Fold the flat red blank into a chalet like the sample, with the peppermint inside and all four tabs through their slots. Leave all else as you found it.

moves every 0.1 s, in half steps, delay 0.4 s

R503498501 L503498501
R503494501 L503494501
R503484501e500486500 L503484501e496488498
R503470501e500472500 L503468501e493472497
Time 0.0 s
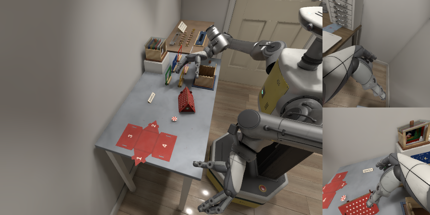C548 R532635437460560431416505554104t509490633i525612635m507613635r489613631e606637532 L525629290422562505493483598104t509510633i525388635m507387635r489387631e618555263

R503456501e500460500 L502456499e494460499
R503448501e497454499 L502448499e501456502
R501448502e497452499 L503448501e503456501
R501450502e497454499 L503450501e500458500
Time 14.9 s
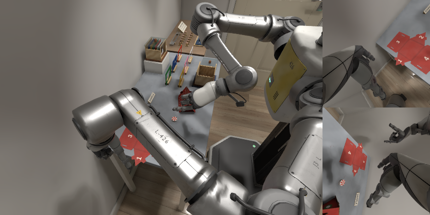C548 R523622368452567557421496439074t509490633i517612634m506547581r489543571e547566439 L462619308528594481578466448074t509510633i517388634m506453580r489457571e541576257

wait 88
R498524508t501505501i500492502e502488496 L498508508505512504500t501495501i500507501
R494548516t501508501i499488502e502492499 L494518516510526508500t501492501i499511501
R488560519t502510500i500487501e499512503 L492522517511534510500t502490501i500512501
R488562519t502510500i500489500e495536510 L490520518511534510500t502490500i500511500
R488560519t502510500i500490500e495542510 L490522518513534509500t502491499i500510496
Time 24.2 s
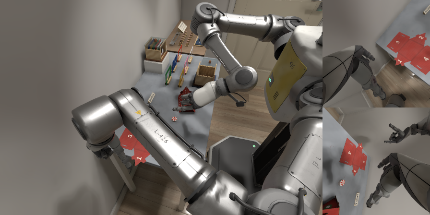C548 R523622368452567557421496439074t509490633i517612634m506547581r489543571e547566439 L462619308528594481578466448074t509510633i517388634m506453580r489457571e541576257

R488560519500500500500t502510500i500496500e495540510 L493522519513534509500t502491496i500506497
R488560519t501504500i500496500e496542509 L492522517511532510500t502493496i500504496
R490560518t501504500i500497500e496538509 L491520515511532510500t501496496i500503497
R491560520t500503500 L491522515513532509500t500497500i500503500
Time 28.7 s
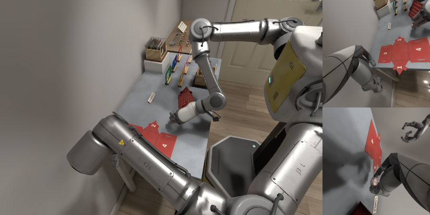C548 R511658379450567555424496435016t514524634i517565636m507548577r489543568e546582445 L456635318502600497525497403021t515476623i517423624m507453580r489457571e538590259

R453498459498462501500t501513498i501488497m500500497e501496509 L508514505508518502500i500497502m500500501r500500501
R451502460497466499500t501514498i501487496m500500497r500501498 L508514505508516502500i499494502r500500501
R450508458497472499500t501514497m500501497 L508514505509516499500
R450516456498482501500t501514497r500501498 L508516505507516500500
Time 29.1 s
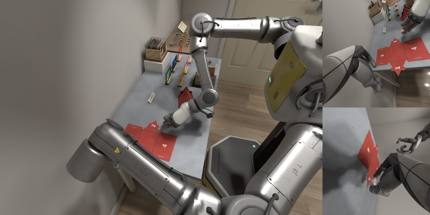C548 R501657370438567541443497418017t514524634i518565636m507548573r489544564e546578447 L457639319501600502514502401018t515476623i518430622m507453579r489457571e538593261

R449522454498490501500t501514497r500501499 L506516506507516500500
R454522458 L508516505507516500500
R465524468e499534461 L508514505508516502500
R482522483 L508514505508518502500
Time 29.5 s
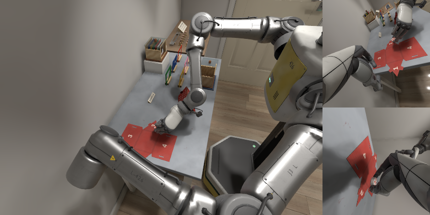C548 R490658361430567525464496407016t514524635i517565636m507548569r489545562e546579447 L458643320502600509501508400016t516472622i518427623m507453580r489457571e536597263

R496520493 L506514506507516500500
Rt501512498i502489496 L506508506504510500500
R504504502t501508498i501492497
Rt501508499i501493498m500499501r500500501
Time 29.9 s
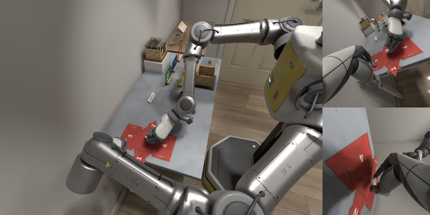C548 R480663352429567522467496406017t514524634i517565636m507549568r489546561e545585439 L459647321502599514489514402016t516472622i518427623m507453580r489457571e535601265

R503500501t501508499m500499502r500500502
Rt501506499i501494498
Rt500502499i500498499m500501500r500500499 L507506503e498498504
Rt500500499i500500499m500501499 L509514504
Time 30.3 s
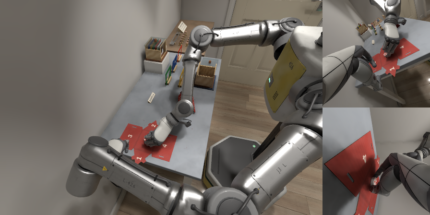C548 R479665351429567521468496405017t514524634i517565636m507549568r489546561e545588438 L460649322503598518481518403016t516472622i518427623m507453580r489457571e534603267

Rt500499500i500501500 L512518504
Rm500500499 L514520503
Rt500499500i500501500 L514520503
R506500501t499496500i499503500 L514518503
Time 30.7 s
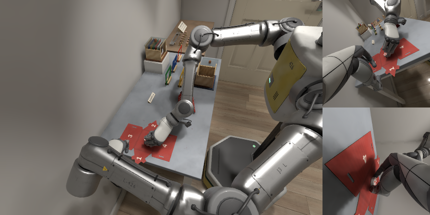C548 R479665351429567521468496405017t514524634i517566636m507548570r489546562e545588438 L460650322503598517481518403016t516472622i518427623m507453580r489457571e534602267

R517500496501502502500t499493500i499509500m500500502r500499503 L514520503
R530498491t498489500i499515499m500498507r500499506 L514520503
R537498488504502502500t498488500i500514500m500499505r500498507 L514518503
R536498489504502502500t499492500i501508500m500498505r500499506 L513518501
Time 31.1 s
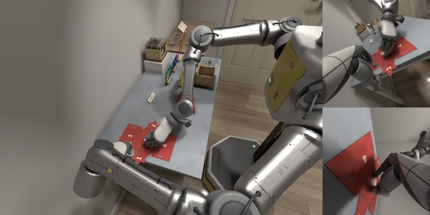C548 R479666351429567521468496405019t514523634i517567636m507549568r489546561e545588438 L462654322503598517481518403016t516472622i518427623m507453580r489457571e535604266

R528502492502502503500t500500499m500500506r500499504e500498481 L514518503
R518506495t501504500r500500503e500502486 L512518504
R512510497t501505500e501508490 L512520504
R509512499t501504501i501499500r500500501e500516493 L512518504
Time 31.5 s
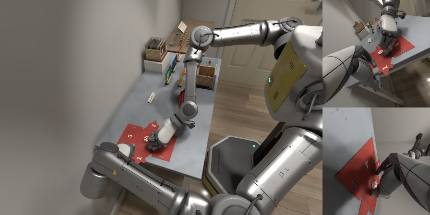C548 R484666349428566523467497406036t512512634i516581635m507547574r489544566e545588436 L464659323503598517481518403016t516472622i518427623m507453580r489457571e537607264

R507512500 L508510502
hold
hold
Rt500503500
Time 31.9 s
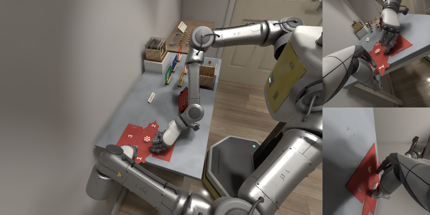C548 R488666348427564524466497406038t512512634i515584635m507547579r489544571e545587434 L467663323503598517481518403016t516472622i518427623m507453580r489457571e538609263

L503500501502500499500
L501504497512500497500
R504508500t500502500i502495500 L500510493526498496500
Rt500506499i502491499m500500498r500500498 L500514493532498494500
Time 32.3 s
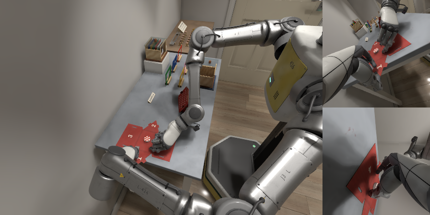C548 R488666348427563525466498406037t512512634i515584635m507547580r489544571e545588433 L467665323503598517481518403016t516472622i518427623m507453580r489457571e539610263

Rt500511499i502487499m500500496r500500497 L500514493532500494500
Rt501512499r500500497 L502514499532500494500
R507508503t501513499m500500497r500500497 L502514503530500495500
Rt501512499i502494499m500500497r500500497 L506510510523500495500
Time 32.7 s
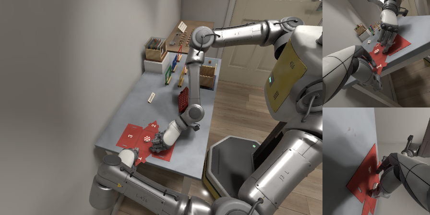C548 R488666348427563525466498406037t512512634i515584635m507547580r489544571e545587433 L467667323506595529483530406016t516472622i518427623m507453580r489457571e539612264

Rt501509499i502498499m500500497r500500497 L509504518515500498500
Rt500507500i501500500m500500497r500500497 L511500524e496504505
Rt500505499i501501500m500501497r500501498 L510496527500500500500e500498500
Rt500503500i501502501m500501500 L507482522489500502500
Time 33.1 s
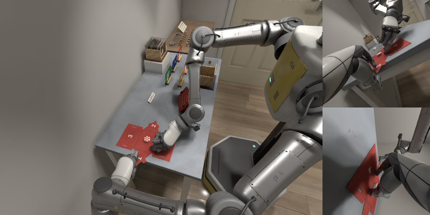C548 R488666348427563525466498406031t513516634i515577635m507547575r489544567e545588434 L467669323509586550484551415016t516472622i518427623m507453580r489457571e539620268

Ri501503501m500500502r500501501 L507470515481500503500
Rt500502500m500499504r500500503 L507462515473500506500
Ri501504501 L508466521467500507500
Rm500500503r500499503 L508466528465500508500
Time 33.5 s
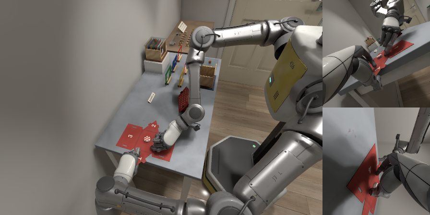C548 R488666348427563525466498406030t513516634i515578635m507548571r489544564e545587434 L469669328510584553485554417016t516472622i518427623m507453580r489457571e539621268

L511466533467500507500
Ri501505500m500500502r500500502 L513468539474500504500
Rm500500502 L515472545483500504500e485472507
Rr500500501 L518478548
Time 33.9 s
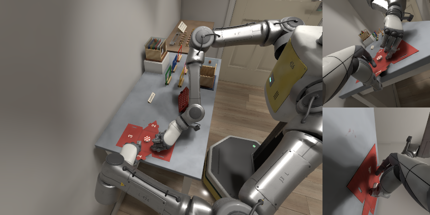C548 R488666348427563525466498406030t513516634i515578635m507547575r489544566e545588434 L470663331506594534483534408017t516473622i518427623m507453580r489457571e540614264

L519484549
Rt500501500 L518494550500500500500
Rr500500501 L518502550
Rm499500501 L516514547
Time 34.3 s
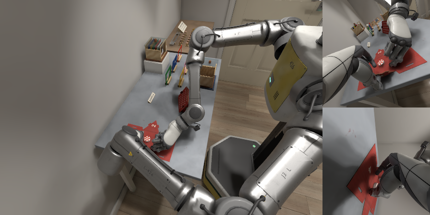C548 R488666348427563525466498406031t513516634i516579635m507547577r489544569e545588434 L473657339503598517482517403017t516473622i518427623m507453580r489457571e538607263

L514518536t500499499
Rm500500501 L505496508
L498468485
L497454488492500503500
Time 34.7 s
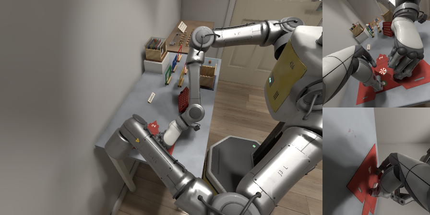C548 R488666348427564525466498406031t513516634i516579634m507547578r489544569e545588434 L476657349503599517482517403017t516473622i518427623m507453580r489457571e536607265

L503458508483500504500
R503508501 L511466529474500504500t500500501
L517476541467500504500e469460534
L517478546464500506500
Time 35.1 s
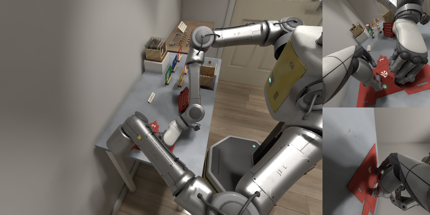C548 R488666348427563525466498406031t513516634i516579634m507547579r489544570e545587434 L477655350503599516482517403016t516472622i518427623m507453580r489457571e536607265

L517480549467500507500
L520492554471500507500
L522506557477500505500
L524526563488500503500
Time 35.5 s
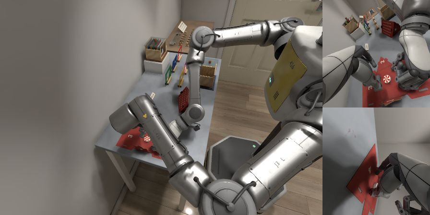C548 R488666348427564525466498406031t513516634i516579634m507547579r489544570e545587434 L479648355500600496482496402016t516472622i518427623m507453580r489457571e532600269

L524540568
L523550566
L520552558500500500500
L515550538
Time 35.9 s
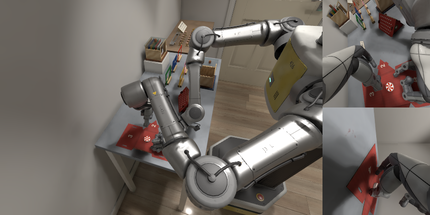C548 R488666348427564525466498406031t513516634i516579634m507547579r489544570e545587433 L482648366496597477482477404016t516472622i518427623m507453580r489457571e525595280

L508546516
L502528503
L502510499
hold
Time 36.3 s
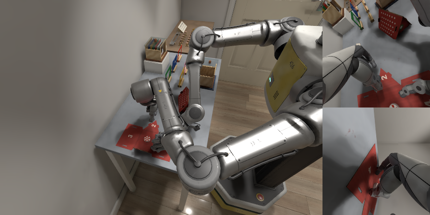C548 R488666348427564525466498406031t513516634i516579634m507547579r489544570e545587433 L487659379496597476482476405016t516472622i518427623m507453580r489457571e522602290

hold
hold
hold
hold
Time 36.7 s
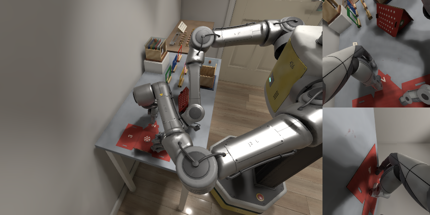C548 R488666348427564525466498406031t513516634i516579634m507547579r489544570e545587433 L487664380496597476482476405016t516472622i518427623m507453580r489457571e522606291

L500498500
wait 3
L502514499
L501526497
L500520493
L498506489
L498502485i500499501
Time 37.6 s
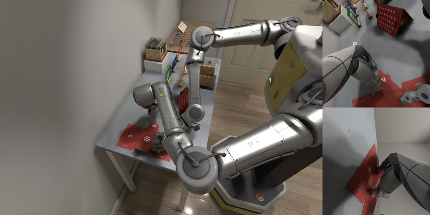C548 R488666348427564525466498406031t513516634i516579634m507547579r489544570e545588433 L487664380496597476483476405016t516472622i518427623m507453580r489457571e522606291

L496500486
L498498489
L497494492
L500490496i500503500
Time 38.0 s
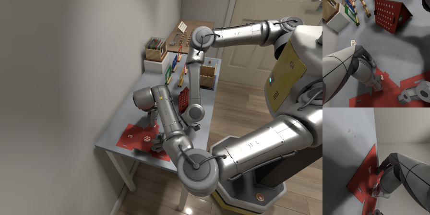C548 R488666348427564525466498406031t513516634i516579634m507547579r489544570e545588433 L486667378496597477482476404016t516472622i518427623m507453580r489457571e523608290

L501482497
L501474497i500505499
L498468494i500506499e496478498
L497462488
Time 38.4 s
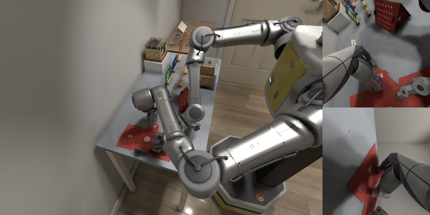C548 R488666348427564525466498406031t513516634i516580635m507547579r489544570e545588433 L486666376496597477482476404018t516472622i517423625m507453580r489457571e523607289

L497464488i501507498
L504492507
L512522530i501507498
L514544534
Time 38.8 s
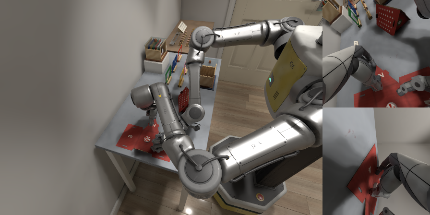C548 R488666348427564525466498406031t513516634i516580635m507547579r489544570e545588433 L486661376496597477482476404018t516472622i517423625m507453580r489457571e523604288

L508548521i500501499
L501532497i500497501
L495508482i499496501
L496486483494500502500
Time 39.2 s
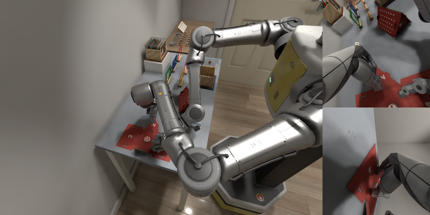C548 R488666348427564525466498406031t513516634i516580635m507547579r489544570e545587433 L486661378496597476483476404014t516472622i518430623m507453580r489457571e522603289

L498474494488500503500
L499462498482502505500
L498456494479500504500
L497452488474500504500
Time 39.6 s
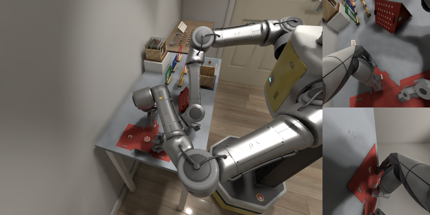C548 R488666348427564525466498406031t513516634i516580635m507547579r489544570e545587433 L486666377496597476483475405016t516472623i517427624m507453580r489457571e523607290

L495454482474500504500
L491458475483500504500
L487464465
L487474456500500500500
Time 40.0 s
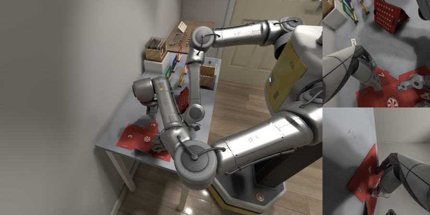C548 R488666348427564525466498406031t513516634i516580635m507547579r489544570e545587433 L485659375493593463483462409016t516472623i517426624m507453580r489457571e521601293

L485486450503500498500
L484502449510500496500i500501499e517496456
L484514449517500496500
L486522452517500496500
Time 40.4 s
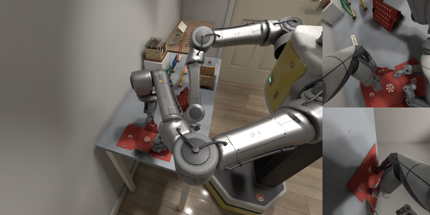C548 R488666348427564525466498406031t513516634i516580635m507547579r489544570e545587433 L483650368491588454484453413016t516472623i517426624m507453580r489457571e519594293

L488530455512500497500
L489534460506500498500
L490530469503500501500
L498500494i500500501
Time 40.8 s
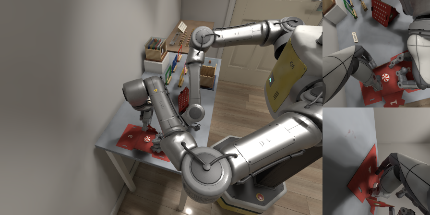C548 R488666348427564525466498406031t513516634i516580635m507547579r489544570e545587433 L480651358493592462483461409016t516472623i518427623m507453580r489457571e523593283

L506466517500498500500
L502452522500490500500
L495454510500482500500
L488462496500472500500
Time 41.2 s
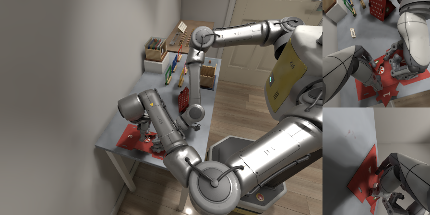C548 R488666347427564525466498406031t513517634i516580635m507547579r489544570e545587433 L477658350494594467482466408016t516472623i518427623m507453580r489457571e527596277

L483468487500466500500
L479470485500464500500
L479470485500464500500
L479470485498464501500
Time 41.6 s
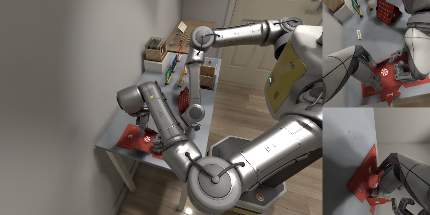C548 R488666348427564525466498406031t513517634i516580635m507547579r489544570e545587433 L477649353497594466491466406016t516472623i518426624m507453580r489457571e526593278

L481472486498466501500
L488482493500478500500
L496492498
hold
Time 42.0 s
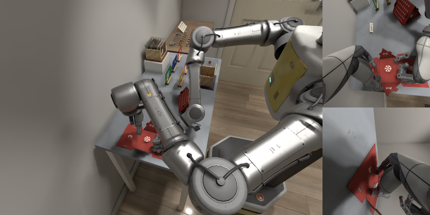C548 R488666347427564525466498406031t513517634i516580635m507547579r489544570e545587433 L473642350506594467516466407016t516472623i518426624m507453580r489457571e527590276

hold
L485510510501484502500
L467520516501468502500e490510521
L459526521502462503500e485512529
L459524521502460503500
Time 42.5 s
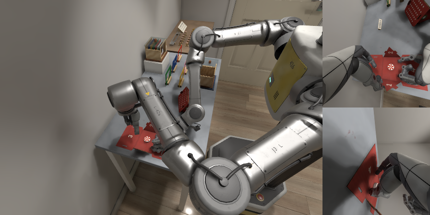C548 R488666347427564525466498406031t513517634i516580635m507547579r489544570e545587433 L471639348511594468528466410016t516472623i518426624m507453580r489457571e527588275

L461524520502460503500
L460524519503460505500
L458526520503460505500
L460526519502460503500
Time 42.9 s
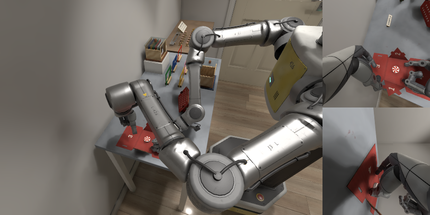C548 R488666348427564525466498406031t513517634i516580635m507547579r489544570e545587433 L465643351515594471544467417016t516472623i518426624m507453580r489457571e525589279

L461526517502462503500
L464528518503462505500
L475534516503464505500
L486540511503466505500
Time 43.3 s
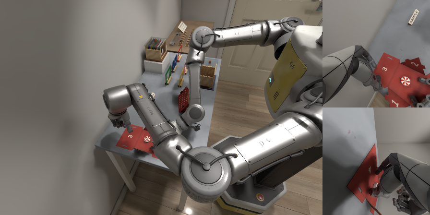C548 R488666347427564525466498406031t513517634i516580635m507547579r489544570e545587433 L456648355521595478567470432016t516472623i518426624m507453580r489457571e523593285

L495548508502470506500
L500552504502474506500
L505546504500484504500
L506538501e504518502
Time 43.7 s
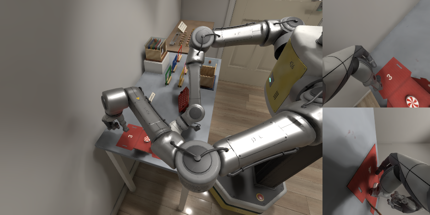C548 R488666348427564525466498406031t513517634i516580635m507547579r489544570e545587433 L449654359525596486584472453016t516472623i518426624m507453580r489457571e521598291

L509520499
L514504496501500502500
L517502494i500499501
L516502495
